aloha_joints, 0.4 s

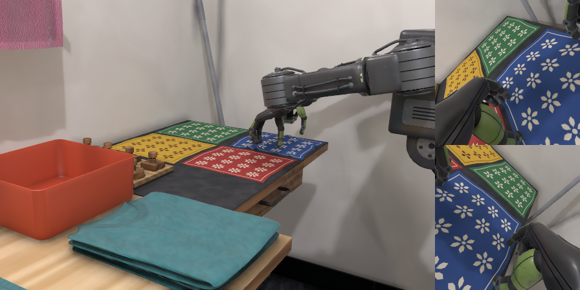R joints 79 60 -96 95 62 -43 37, 553 -299 792, -1 1 -100, 98 19 0, 40, tips 15 9 124, 15 84 125, 6 44 74, -10 40 66, -21 39 60. L joints 76 2 -92 78 -140 76 -100, 536 -93 794, -1 0 -100, -100 5 1, 61, tips 15 -9 124, 21 -85 125, 4 -85 125, -12 -85 122, -28 -87 109. Torso joints 344. Base. Camera -176 1244 1201, 55 -79 -27, -82 -57 2
[1.322, 0.032, -1.604, 1.363, -2.436, 1.331, -1.739, 0.63, 0.015, -0.009, 0.124, 0.021, -0.085, 0.125, 0.004, -0.085, 0.125, -0.012, -0.085, 0.122, -0.028, -0.087, 0.109, 1.382, 1.050, -1.677, 1.656, 1.082, -0.745, 0.639, 0.42, 0.015, 0.009, 0.124, 0.015, 0.084, 0.125, 0.006, 0.044, 0.074, -0.010, 0.040, 0.066, -0.021, 0.039, 0.060, 0.344, 0.000, 0.000, 0.000]

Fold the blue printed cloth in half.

[1.303, 0.022, -1.619, 1.319, -2.453, 1.291, -1.744, 0.64, 0.015, -0.009, 0.124, 0.021, -0.085, 0.125, 0.004, -0.085, 0.125, -0.012, -0.085, 0.122, -0.028, -0.087, 0.109, 1.356, 1.024, -1.677, 1.615, 1.068, -0.717, 0.638, 0.41, 0.015, 0.009, 0.124, 0.015, 0.084, 0.125, 0.006, 0.044, 0.074, -0.010, 0.041, 0.066, -0.021, 0.039, 0.060, 0.344, 0.000, 0.000, 0.000]
